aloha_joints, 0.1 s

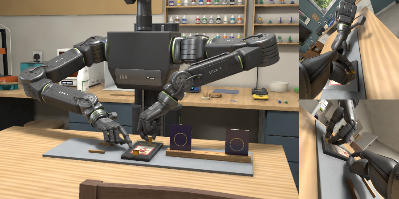R joints 66 30 -95 107 12 -29 61, 483 79 5, 26 37 -89, 51 73 45, 0, tips 28 65 79, 24 93 102, 4 34 54, -8 32 50, -19 31 46. L joints 100 64 -119 127 76 -35 8, 417 156 37, 0 1 -100, -52 85 1, 10, tips 13 -28 104, 20 -49 105, 5 -51 105, -8 -33 52, -18 -33 46. Torso joints 677. Base. Camera 1484 536 354, -93 -33 -17, -34 94 0
[1.749, 1.123, -2.078, 2.219, 1.334, -0.611, 0.131, 0.12, 0.013, -0.028, 0.104, 0.020, -0.049, 0.105, 0.005, -0.051, 0.105, -0.008, -0.033, 0.052, -0.018, -0.033, 0.046, 1.150, 0.531, -1.663, 1.874, 0.213, -0.500, 1.058, 0.00, 0.028, 0.065, 0.079, 0.024, 0.093, 0.102, 0.004, 0.034, 0.054, -0.008, 0.032, 0.050, -0.019, 0.031, 0.046, 0.677, 0.000, 0.000, 0.000]

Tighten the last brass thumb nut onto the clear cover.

[1.684, 1.063, -1.988, 2.036, 1.923, -0.743, -0.764, 0.00, 0.013, -0.041, 0.099, 0.018, -0.042, 0.103, 0.005, -0.044, 0.102, -0.008, -0.033, 0.050, -0.017, -0.033, 0.045, 1.159, 0.522, -1.677, 1.861, 0.231, -0.511, 1.054, 0.00, 0.027, 0.066, 0.079, 0.021, 0.078, 0.106, 0.004, 0.034, 0.054, -0.008, 0.031, 0.050, -0.019, 0.031, 0.046, 0.677, 0.000, 0.000, 0.000]
